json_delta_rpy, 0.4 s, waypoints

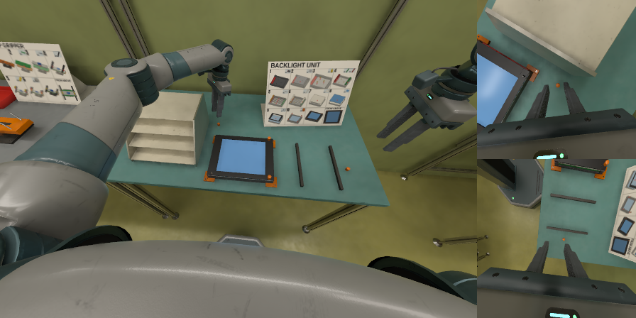R 472 -409 261, 0 1 -100, 100 1 0, 40. L 736 176 95, -14 17 -98, 77 63 0, 38. Base. Head 6 57. Camera 126 5 636, 53 5 -84, 10 -100 0

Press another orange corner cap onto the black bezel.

{"right": {"position": {"x": 2.3, "y": -12.4, "z": 6.5}, "rotation": {"roll": -0.5, "pitch": -0.1, "yaw": -0.4}}, "left": {"position": {"x": 0.2, "y": 0.5, "z": -40.9}, "rotation": {"roll": 0.0, "pitch": -0.3, "yaw": 0.0}}, "head": {"pan": -0.2, "tilt": -0.1}}
